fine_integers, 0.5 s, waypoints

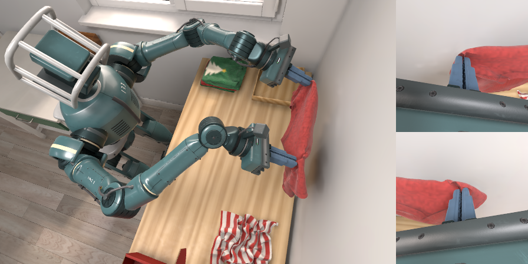R 716 -102 485, 90 4 -43, 16 -96 25, 3. L 724 148 483, 90 -5 -44, -18 -95 -26, 2. Base. Camera 627 -311 1045, -25 37 -89, 94 29 -14
71584,-10180,48497,25237,4032,16039,280,72421,14753,48268,-25219,4545,-15881,205,0,0,0

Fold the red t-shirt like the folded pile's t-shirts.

71779,-10128,48490,25225,4008,16053,149,72620,14796,48286,-25180,4520,-15935,0,-9,-2,3
